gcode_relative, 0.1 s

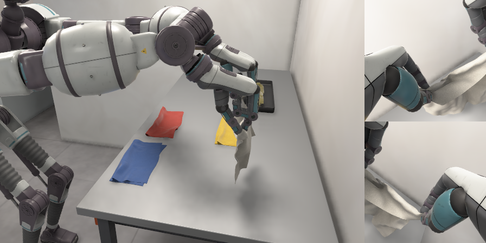R 1020 -329 1107, 20 4 -98, 97 16 20, 0, tips 18 50 151, 25 65 153, 9 56 79. L 1012 -147 1107, 20 -2 -98, -98 7 -20, 0, tips 23 -48 152, 26 -68 153, 9 -56 79. Base. Camera 1038 -983 1435, -22 87 -44, 97 24 0

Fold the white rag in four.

T1 G91 G1 X4.9 Y0.8 Z3.4 A0.1 B-0.6 C-0.2 S0.0
T2 G91 G1 X5.1 Y1.3 Z3.4 A0.2 B-0.5 C0.0 S0.0
